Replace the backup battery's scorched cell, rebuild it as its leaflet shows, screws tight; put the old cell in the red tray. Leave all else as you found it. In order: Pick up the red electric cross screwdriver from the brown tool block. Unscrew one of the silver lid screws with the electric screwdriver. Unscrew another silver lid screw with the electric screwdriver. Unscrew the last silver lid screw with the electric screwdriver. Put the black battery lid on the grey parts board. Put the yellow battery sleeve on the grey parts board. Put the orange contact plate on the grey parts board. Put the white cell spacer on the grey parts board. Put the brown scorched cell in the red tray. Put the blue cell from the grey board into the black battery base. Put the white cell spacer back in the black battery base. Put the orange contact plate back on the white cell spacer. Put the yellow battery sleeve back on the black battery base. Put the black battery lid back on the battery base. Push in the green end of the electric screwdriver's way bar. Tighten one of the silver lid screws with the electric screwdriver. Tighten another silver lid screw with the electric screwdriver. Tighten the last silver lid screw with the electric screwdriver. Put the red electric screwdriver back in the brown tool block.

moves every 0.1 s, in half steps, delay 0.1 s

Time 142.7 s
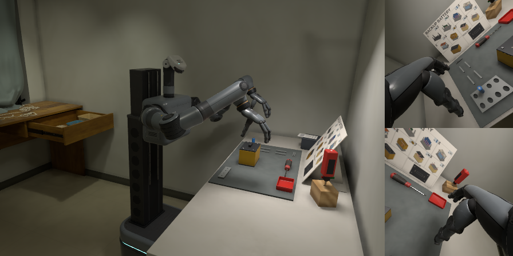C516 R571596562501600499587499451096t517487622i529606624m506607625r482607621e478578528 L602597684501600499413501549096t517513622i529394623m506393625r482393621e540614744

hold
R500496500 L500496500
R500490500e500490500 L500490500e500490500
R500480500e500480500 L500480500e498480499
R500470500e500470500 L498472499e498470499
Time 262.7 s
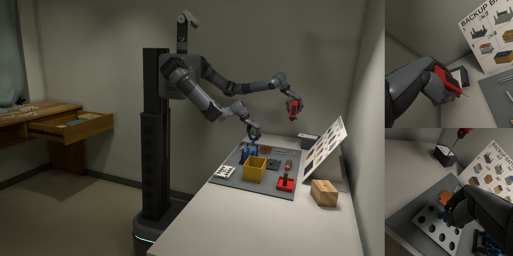C516 R596634672500600500597500475009t517535623i525562625m506559624r487540562e523577601 L657590684502600500402502517036t513479623i526428625m506426625r486433621e563568743

R498490499r500501497
R498482499
R500480500
R500474500m500494498r500501498
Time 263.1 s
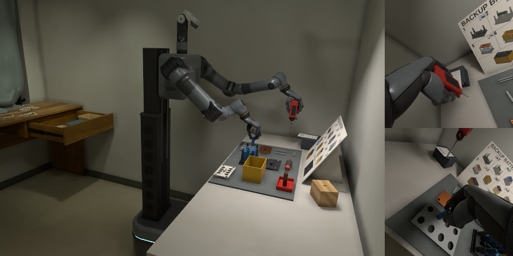C516 R595631672500600500597500475009t516535623i525562624m506559624r487541558e523577600 L657590684502600500402502517036t513479623i526428625m506426625r486433621e563568743

R500450500e512484492
R498426499e515478489
R498414499e517478489
R500418500e516480493
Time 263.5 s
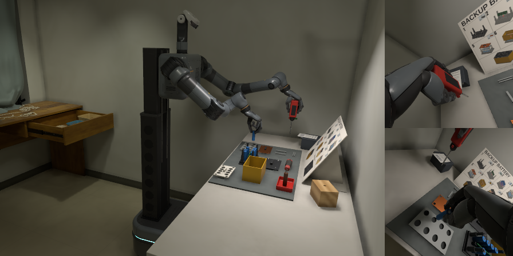C516 R595619672500600500597500475009t516535623i525562624m506559624r486542556e525574599 L657590684502600500402502517036t513479623i526428625m506426625r486433621e563568743

R500450500e511486498
R500482500
hold
hold
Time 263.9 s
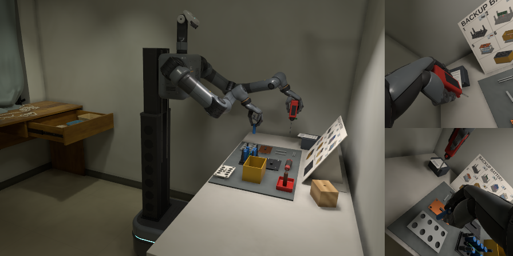C516 R596610672500600500597500475009t516535623i525562624m506559624r486542556e527571598 L657590684502600500402502517036t513479623i526428625m506426625r486433621e563568743

R498498499
hold
hold
hold
R483500461500504500500
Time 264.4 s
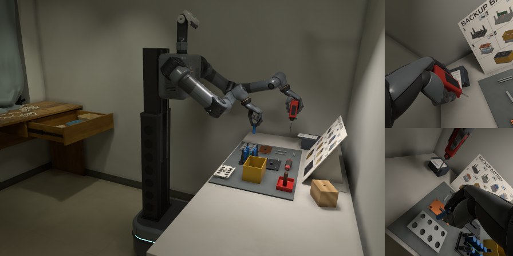C516 R595610672500600500597500475009t516535623i525562624m506559624r486542556e527571598 L657590684502600500402502517036t513479623i526428625m506426625r486433621e563568743

R468500421500508500500
R462500406500508500500
R462498406500508500500e451502423
R463500408500508500500e448496424
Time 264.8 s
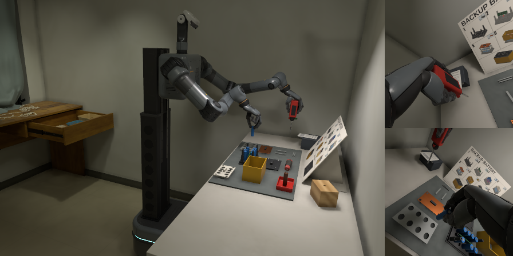C516 R589610655500600500596500471009t516535623i525562624m506559624r486542556e520573587 L657590684502600500402502517036t513479623i526428625m506426625r486433621e563568743

R465500409500508500500e444496429
R465500409499508502500e440492434
R465498409499508502500e437488437
R463500408500508500500e431482439
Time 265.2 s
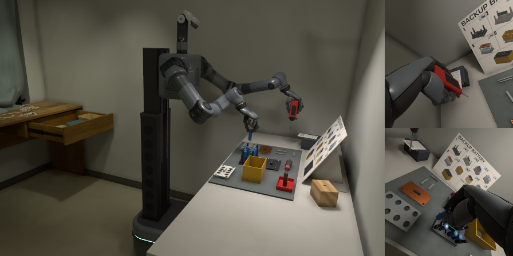C516 R582610638500600500594500466009t516535623i525562624m506559624r486542556e508572571 L657590684502600500402502517036t513479623i526428625m506426625r486433621e563568743

R464500415500508500500e434480444
R477498448
R492500482
hold
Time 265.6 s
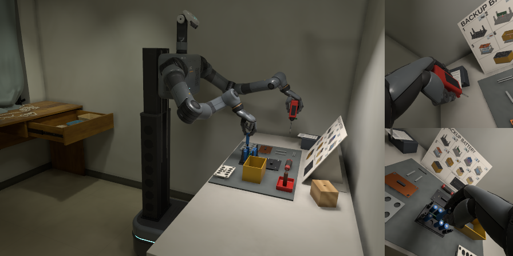C516 R575610621501600501592500461009t516535623i525562624m506559624r486542556e495568559 L656590684502600500402502518036t513479623i526428625m506426625r486433621e563568743

hold
hold
hold
R498522499
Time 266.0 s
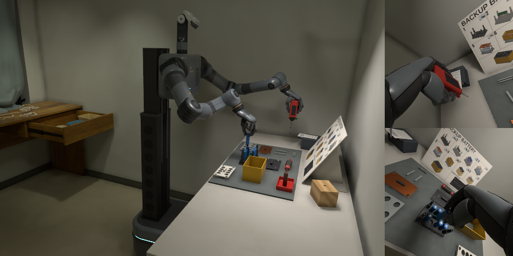C516 R576610621500600501592500461009t516535623i525562624m506559624r486542556e495568559 L657590684502600500402502517036t513479623i526428625m506426625r486433621e563568743

R499546497497500501500
R498556499
R500554500
R497552501
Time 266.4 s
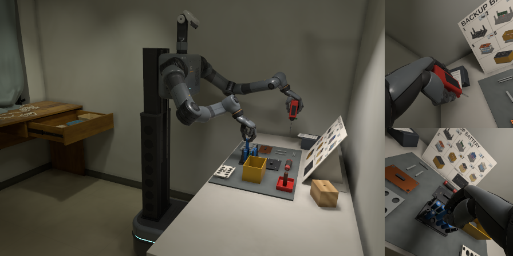C516 R576620620499600499592500461009t516535623i525562624m506559624r486542556e494571561 L657590684502600500402502517036t513479623i526428625m506426625r486433621e563568743

R498548499e493510506
R498530499e497504503
R499510502e499502502
hold
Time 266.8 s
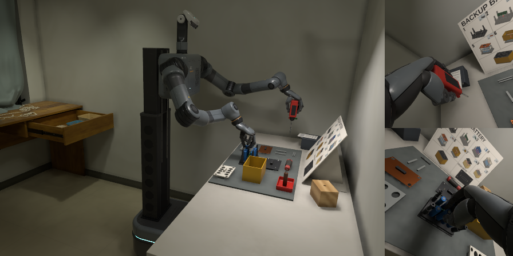C516 R576628620500600499592500461009t516535623i525562624m506559624r486542556e492573562 L657590684502600500402502517036t513479623i526428625m506426625r486433621e563568743

hold
R498498499
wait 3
R500500500
hold
R500502500
R500506500
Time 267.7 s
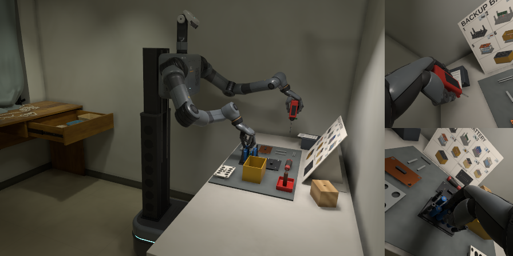C516 R576628620500600499592500461009t516535623i525562624m506559624r486542556e492573562 L657590684502600500402502517036t513479623i526428625m506426625r486433621e563568743

R497508501
R497508501
R500508500
R500508500
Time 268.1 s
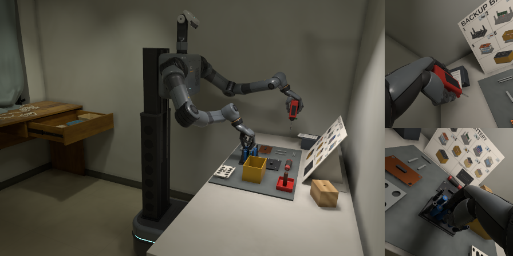C516 R576630620500600499592500461009t516535623i525562624m506559624r486542556e492574563 L657590684502600500402502517036t513479623i526428625m506426625r486433621e563568743

R498508499
R498508499
R500506500
hold
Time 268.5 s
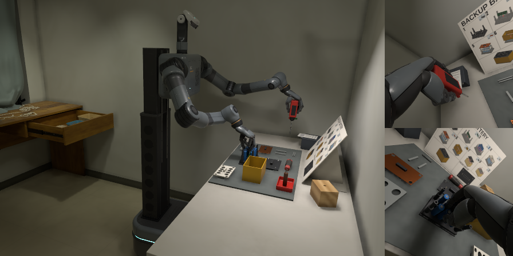C516 R576632620499600499592500461009t516535623i525562624m506559624r486542556e492574563 L657590684502600500402502517036t513479623i526428625m506426625r486433621e563568743

R498498499
hold
hold
hold
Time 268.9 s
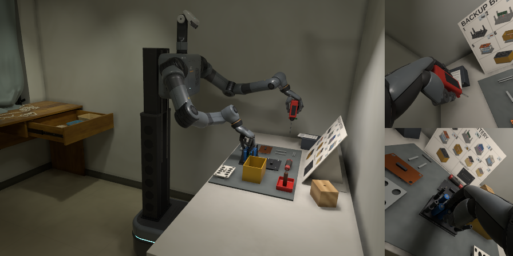C516 R576632620500600499592500461009t516535623i525562624m506559624r486542556e492574563 L657590684502600500402502517036t513479623i526428625m506426625r486433621e563568743

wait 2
Rt501508497i500495498m500496498
Rt500501500i500499500m500499500
Rt500499500i500501500m500501500
Rt500499500i500502500m500502500
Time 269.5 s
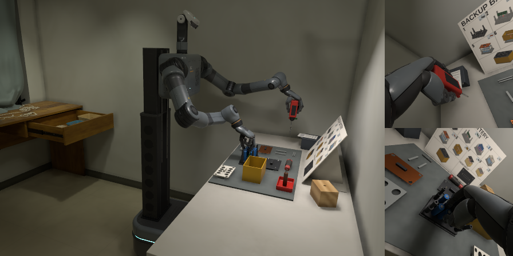C516 R576632620500600499592500461010t516534623i525562624m506559624r486542556e492574563 L657590684502600500402502517036t513479623i526428625m506426625r486433621e563568743

Rt500499500i500502500m500503500
Rt500498500i500502500m500503500
Rt500497500i500503500m500503500
Ri500502500
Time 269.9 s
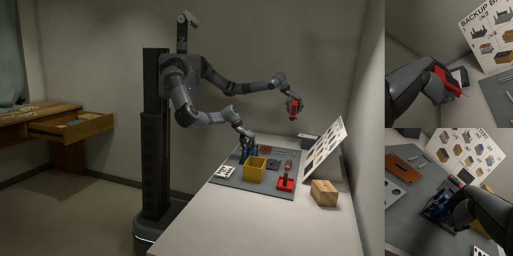C516 R576632620500600499592500461015t516532623i525565625m506562624r486542556e492574563 L657590684502600500402502517036t513479623i526428625m506426625r486433621e563568743

Ri500499500
hold
R500498500i500499500
R500490500
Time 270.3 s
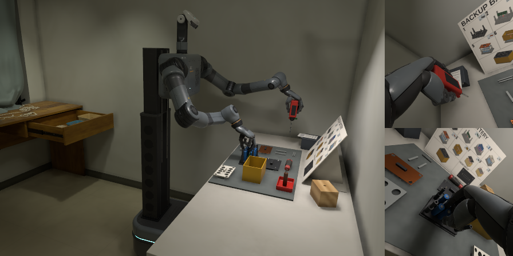C516 R576632620500600499592500461018t516529623i525565625m506564624r486542556e492574563 L657590684502600500402502517036t513479623i526428625m506426625r486433621e563568743

R500482500
R498476499
R498478499t500499500m500501500r500499504
R498488499r500498506
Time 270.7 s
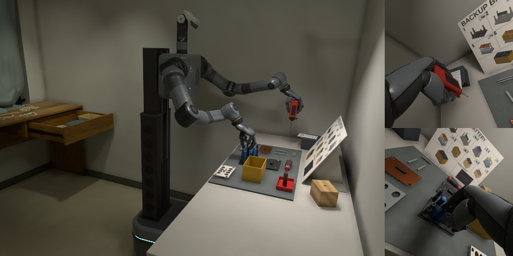C516 R576628620500600499592500461019t516529623i525565625m506564624r486542556e492574563 L657590684502600500402502517036t513479623i526428625m506426625r486433621e563568743

R500496500m500501500r500498507
Rt501499500m500501500r500499506
Rr500500504
R494490493t501495500i500504500m500505500
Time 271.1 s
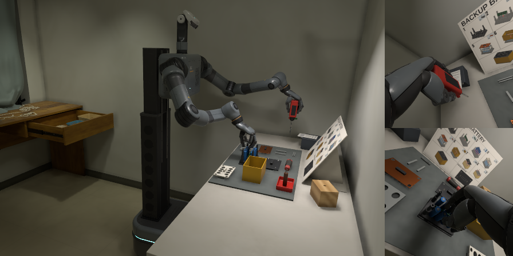C516 R576627620500600499592500461020t517528623i525565625m506565624r487540565e492573562 L657590684502600500402502517036t513479623i526428625m506426625r486433621e563568743

R480470475t500490500i501510500m500510500r500500501
R464462454501502498500t500485500i501515500m500514500r500500501
R450476435t500483500i502517500m500517500e437456452
R442492424t500482500i502517500m500517500
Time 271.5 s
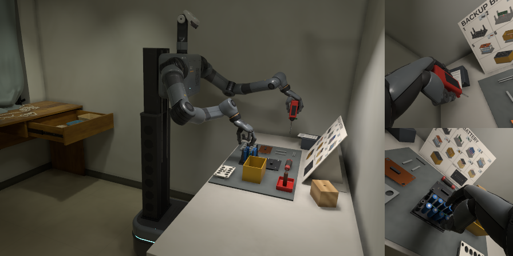C516 R571622613501600500592499461044t517517624i526577625m506577625r487540566e487570558 L657590684502600500402502517036t513479623i526428625m506426625r486433621e563568743

R441500419t500482500i502517500m500518500
R441500419t500485500i501514500m500514500
R441500421501500498500m500509500e420418469
R439500420e423408477
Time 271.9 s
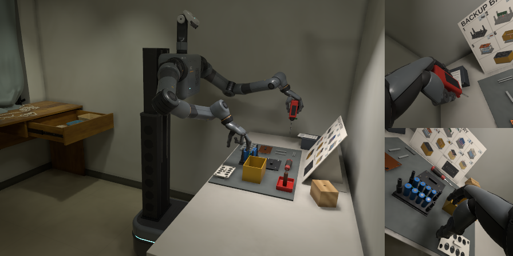C516 R558621595501600500592499461086t517495624i528598625m506598625r487540567e469557548 L657590684502600500402502518036t513479623i526428625m506426625r486433621e563568743

R439500420e433400485
R444508424
R448526430498500499500
R461550446
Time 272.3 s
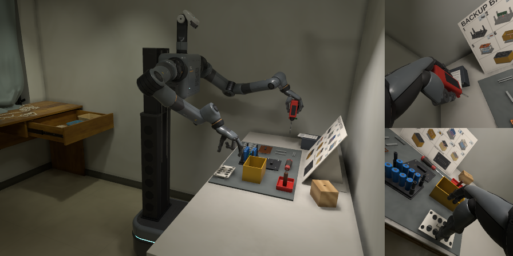C516 R545623578502600500592498461090t517493624i528600625m506600625r487540567e454536544 L656590684502600500402502517036t513479623i526428625m506426625r486433621e563568743

R480576473
R492580493
R498546499
hold
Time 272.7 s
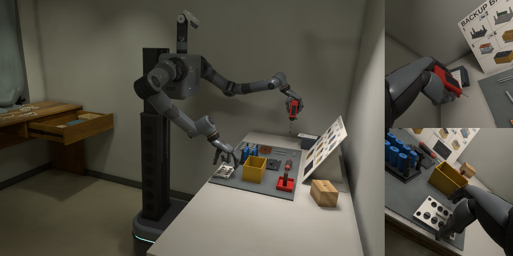C516 R541637573502600499592498461090t517493624i528600625m506600625r487540567e451540546 L657590684502600500402502517036t513479623i526428625m506426625r486433621e563568743

hold
R499498502 Lt505468490m500513496
hold
hold
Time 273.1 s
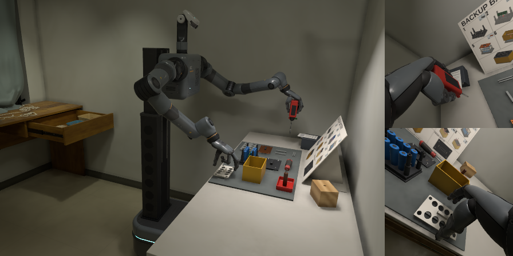C516 R541638573502600499592498461090t517493624i528600625m506600625r487540567e451542546 L657590684502600500402502517036t513479623i526428625m506426625r486433621e563568743

R499516502500502500500
R498530506500504500500
R497534503
R497530501
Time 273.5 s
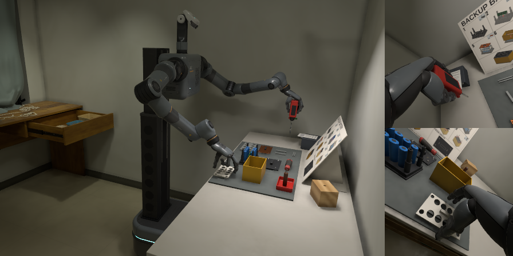C516 R541642574502600499591498459090t517493624i528600625m506600625r487540567e451545547 L657590684502600500402502517036t512479623i526428625m506426625r486433621e563568743

R497520501
hold
hold
R500498500
Rt500503500i500498500m500498500
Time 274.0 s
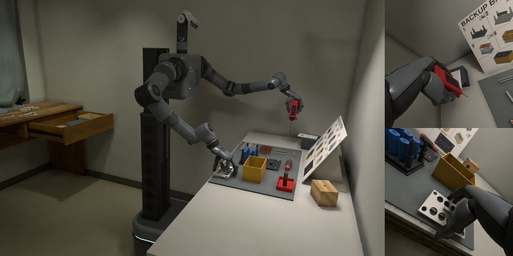C516 R541645574502600499591498459090t517493624i528600625m506600625r487540567e451549548 L657590684502600500402502517036t512479623i526428625m506426625r486433621e563568743

Rt500505500i500496500m500495500
Rt500505500i500496500
Rt500504500i500496500m500495500
Rt500504500i500496500m500495500
Rt500504500i500496500m500495500
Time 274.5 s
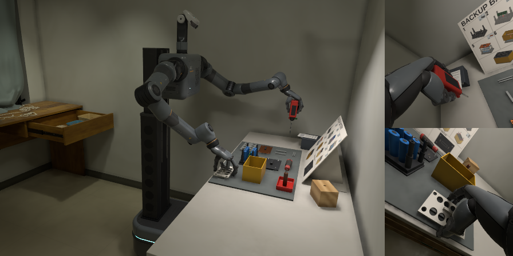C516 R541645573502600499591498459079t517499624i528595625m506595625r487540567e451549548 L657590684502600500402502517036t512479623i526428625m506426625r486433621e563568743

Rt500504500i500496500m500495500
Rt500504500i500496500m500495500
Rt500499500i500496500m500500499
Rt500506500i500498500m500498499
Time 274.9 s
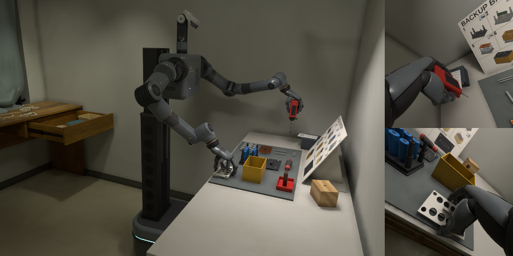C516 R541645573502600499591498459072t517502624i528591625m506590625r487540567e451549548 L657590684502600500402502517036t512479623i526428625m506426625r486433621e563568743

Rt500518500i500494500m500493499r500500497
Rt501530498i499489500m500487499
Rt502530497i499486500m500485498r500500497
R498498499t502530497i499484500m500483498r500500497
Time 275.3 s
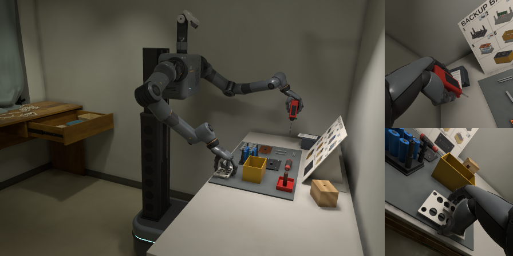C516 R541645573502600499591498459069t516505624i527590625m506590624r487540564e451549548 L657590684502600500402502517036t512479623i526428625m506426625r486433621e563568743

R498484499r500500497e500482494
R500468500r500500497e504470491
R500456500r500500497
R500450500
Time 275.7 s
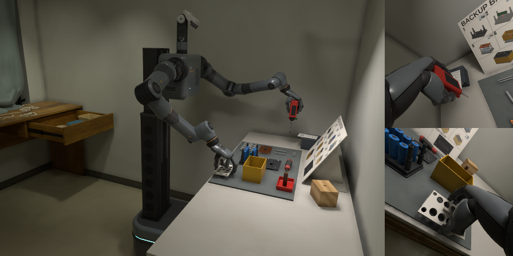C516 R541643573502600499591498459068t516505624i527589625m506589624r487540561e451546547 L657590684502600500402502517036t512479623i526428625m506426625r486433621e563568743

R500446500t503531497r500501497
R500446500
R500448500
R500452500r500501499
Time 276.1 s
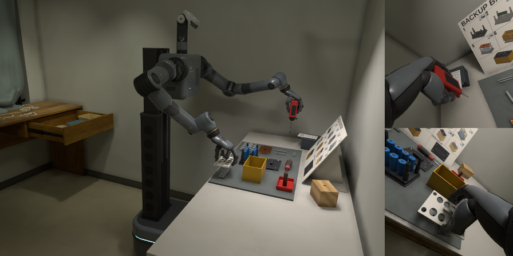C516 R541630573502600499591498459068t516505624i527589625m506589624r487541558e451536545 L657590684502600500402502517036t512479623i526428625m506426625r486433621e563568743

R498468499
hold
R500498500
Lt507468490
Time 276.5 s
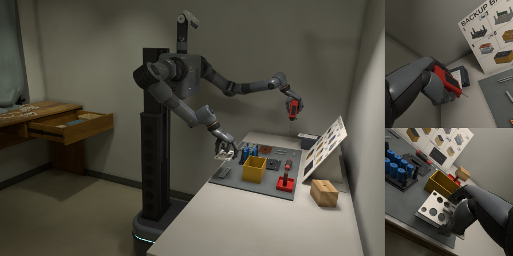C516 R541623573502600499591498459068t516505624i527589625m506589624r487542557e450529545 L657590684502600500402502517036t512479623i526428625m506426625r486433621e563568743

hold
hold
R525496529
R554494560
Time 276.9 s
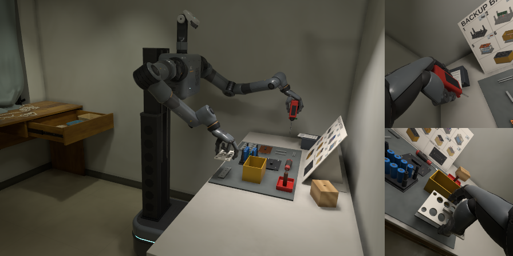C516 R541623573502600499591498459068t516505624i527589625m506589624r487542557e450530545 L657590684502600500402502517036t513479623i526428625m506426625r486433621e563568743

R565494570e551590501
R565494570e566582506
R565492570e570580514
R565492570e573576522
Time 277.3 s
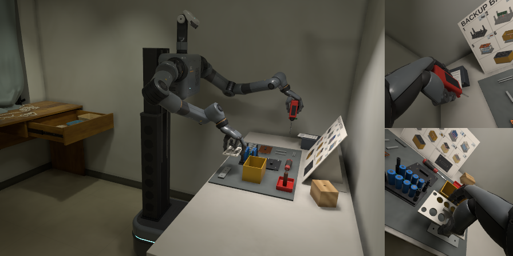C516 R554623587502600499591498459068t516505624i527589625m506589624r487542557e461548545 L657590684502600500402502517036t513479623i526428625m506426625r486433621e563568743

R563492570t504531497r500501500e577568528
R563492570500498500500e578558532
R563494570e581548536
R561494569
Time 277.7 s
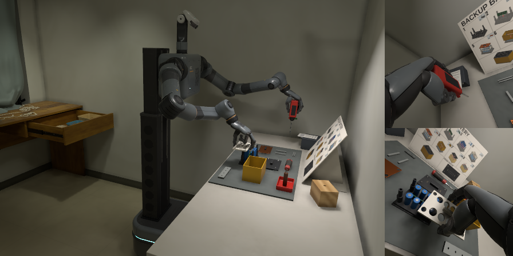C516 R568621603501600499591498459068t518505624i527589625m506589624r486543557e478563552 L657590684502600500402502517036t513479623i526428625m506426625r486433621e563568743

R549500556
R532510538
R516518519
R503520503
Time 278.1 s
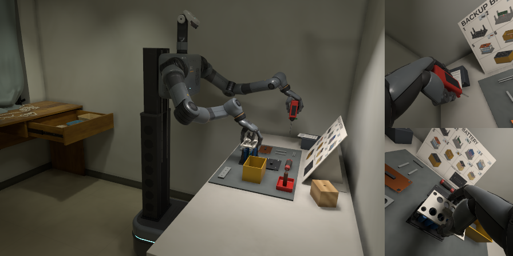C516 R579622615501600499592499460068t518504624i527589625m506589624r486543557e492570560 L657590684502600500402502517036t513479623i526428625m506426625r486433621e563568743

R498514499
R498506499
hold
hold
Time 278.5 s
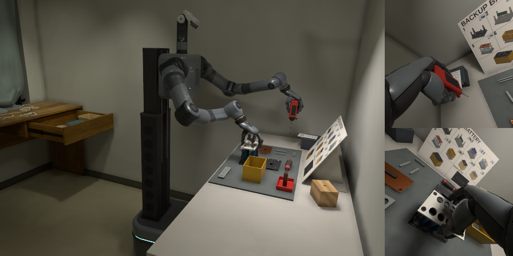C516 R580625616501600499592498460068t518504624i527589625m506589624r486543557e492572561 L657590684502600500402502517036t513479623i526428625m506426625r486433621e563568743

hold
Rt501531496
R498500499502498501500 Lt505468490
R496502499502494501500
R498504499
